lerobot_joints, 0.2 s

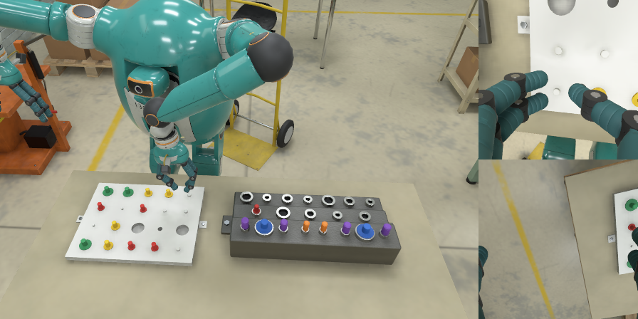R joints 95 93 -61 127 113 -95 -32, 340 -285 276, 0 0 -100, 0 100 0, 126, tips 0 -75 146, 12 74 147, -12 74 147. L joints 116 54 -110 128 -91 65 14, 348 144 101, 5 13 -99, 17 -98 -12, 18, tips 0 18 145, 12 -17 147, -12 -16 147. Torso joints 470. Base. Camera 960 456 830, -71 -17 -69, -23 97 0
{"right_j1.pos": 95.0, "right_j2.pos": 93.3, "right_j3.pos": -61.0, "right_j4.pos": 127.3, "right_j5.pos": 112.6, "right_j6.pos": -94.9, "right_j7.pos": -31.5, "right_grip.pos": 100, "right_thumb_x.pos": 0.0, "right_thumb_y.pos": -74.9, "right_thumb_z.pos": 145.6, "right_index_x.pos": 11.5, "right_index_y.pos": 73.7, "right_index_z.pos": 146.7, "right_middle_x.pos": -11.5, "right_middle_y.pos": 73.7, "right_middle_z.pos": 146.7, "left_j1.pos": 116.0, "left_j2.pos": 54.2, "left_j3.pos": -110.2, "left_j4.pos": 128.2, "left_j5.pos": -90.8, "left_j6.pos": 64.8, "left_j7.pos": 13.6, "left_grip.pos": 14, "left_thumb_x.pos": 0.0, "left_thumb_y.pos": 18.1, "left_thumb_z.pos": 145.3, "left_index_x.pos": 11.5, "left_index_y.pos": -17.4, "left_index_z.pos": 146.5, "left_middle_x.pos": -11.5, "left_middle_y.pos": -16.5, "left_middle_z.pos": 146.6, "t1.pos": 470.2, "forward.pos": 0.0, "left.pos": 0.0, "turn_left.pos": 0.0}

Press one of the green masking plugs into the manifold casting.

{"right_j1.pos": 95.1, "right_j2.pos": 93.4, "right_j3.pos": -60.9, "right_j4.pos": 127.4, "right_j5.pos": 112.7, "right_j6.pos": -94.9, "right_j7.pos": -31.6, "right_grip.pos": 100, "right_thumb_x.pos": 0.0, "right_thumb_y.pos": -74.9, "right_thumb_z.pos": 145.6, "right_index_x.pos": 11.5, "right_index_y.pos": 73.6, "right_index_z.pos": 146.8, "right_middle_x.pos": -11.5, "right_middle_y.pos": 73.6, "right_middle_z.pos": 146.8, "left_j1.pos": 115.7, "left_j2.pos": 44.7, "left_j3.pos": -106.7, "left_j4.pos": 123.7, "left_j5.pos": -89.1, "left_j6.pos": 65.4, "left_j7.pos": 18.8, "left_grip.pos": 14, "left_thumb_x.pos": 0.0, "left_thumb_y.pos": 18.2, "left_thumb_z.pos": 145.3, "left_index_x.pos": 11.5, "left_index_y.pos": -17.6, "left_index_z.pos": 146.5, "left_middle_x.pos": -11.5, "left_middle_y.pos": -16.6, "left_middle_z.pos": 146.6, "t1.pos": 470.0, "forward.pos": 0.0, "left.pos": 0.0, "turn_left.pos": 0.0}
